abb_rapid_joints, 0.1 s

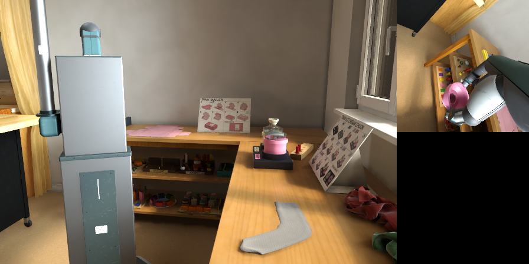R joints -4 36 121 -16 -19, 579 36 904, 7 -19 -98, 95 32 0, 31, tips 15 15 124, 15 77 125, 6 45 62. Torso joints 687. Base. Camera -1382 -76 1224, 95 -26 -19, -26 -96 -1
MoveAbsJ [-3.6,36.2,120.9,-15.9,-19.2], vmax, fine, tool0;
g_MoveTo 30.6;
Set_thumb [15.2,15.2,124.3];
Set_index [15.0,77.0,125.2];
Set_middle [6.2,44.6,62.4];
Set_torso [687.1];
Set_base [0.0,0.0,0.0];

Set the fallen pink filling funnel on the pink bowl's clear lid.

MoveAbsJ [-3.5,37.0,120.9,-16.7,-19.2], vmax, fine, tool0;
g_MoveTo 15.6;
Set_thumb [16.2,31.6,122.1];
Set_index [16.7,60.4,122.2];
Set_middle [6.2,44.7,62.3];
Set_torso [712.6];
Set_base [-0.1,0.0,0.0];
